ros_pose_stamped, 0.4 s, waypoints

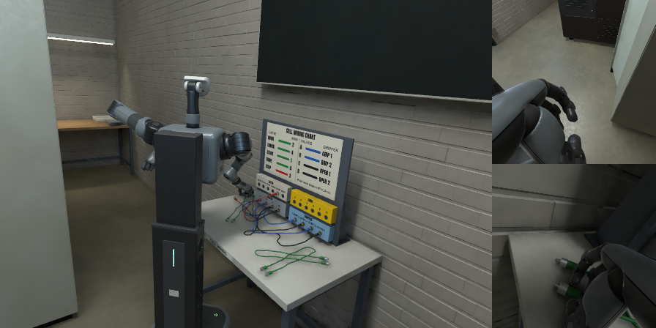R 673 -160 4, 31 -2 -95, 2 -100 2, 8, tips 17 29 108, 25 63 109, 6 43 75, -13 41 67. L 374 417 223, 23 44 -87, 97 -4 24, 8, tips 17 -29 107, 25 -64 108, 6 -43 74, -13 -40 67. Base. Camera -1290 -512 807, 95 18 -27, 20 -98 6
right_pose: {position: {x: 0.6727, y: -0.1597, z: 0.0043}, orientation: {x: 0.988, y: 0.010, z: 0.155, w: 0.010}}
right_gripper: {position: 0.0081}
right_thumb: {thumb_x: 0.0172, thumb_y: 0.0288, thumb_z: 0.1076}
right_index: {index_x: 0.0254, index_y: 0.0633, index_z: 0.1089}
right_middle: {middle_x: 0.0056, middle_y: 0.0435, middle_z: 0.0752}
right_ring: {ring_x: -0.0131, ring_y: 0.0406, ring_z: 0.0668}
left_pose: {position: {x: 0.3735, y: 0.4171, z: 0.2230}, orientation: {x: -0.678, y: -0.688, z: -0.248, w: 0.076}}
left_gripper: {position: 0.0076}
left_thumb: {thumb_x: 0.0171, thumb_y: -0.0293, thumb_z: 0.1074}
left_index: {index_x: 0.0255, index_y: -0.0635, index_z: 0.1084}
left_middle: {middle_x: 0.0056, middle_y: -0.0433, middle_z: 0.0745}
left_ring: {ring_x: -0.0131, ring_y: -0.0399, ring_z: 0.0667}
base: {forward: 0.0000, left: 0.0000, turn_left: 0.000}

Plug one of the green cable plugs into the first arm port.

right_pose: {position: {x: 0.6715, y: -0.1584, z: 0.0040}, orientation: {x: 0.988, y: 0.008, z: 0.153, w: -0.007}}
right_gripper: {position: 0.0015}
right_thumb: {thumb_x: 0.0173, thumb_y: 0.0324, thumb_z: 0.1076}
right_index: {index_x: 0.0252, index_y: 0.0557, index_z: 0.1089}
right_middle: {middle_x: 0.0056, middle_y: 0.0436, middle_z: 0.0747}
right_ring: {ring_x: -0.0134, ring_y: 0.0405, ring_z: 0.0669}
left_pose: {position: {x: 0.3735, y: 0.4171, z: 0.2230}, orientation: {x: -0.678, y: -0.688, z: -0.249, w: 0.075}}
left_gripper: {position: 0.0081}
left_thumb: {thumb_x: 0.0170, thumb_y: -0.0293, thumb_z: 0.1074}
left_index: {index_x: 0.0256, index_y: -0.0635, index_z: 0.1084}
left_middle: {middle_x: 0.0056, middle_y: -0.0433, middle_z: 0.0746}
left_ring: {ring_x: -0.0130, ring_y: -0.0398, ring_z: 0.0673}
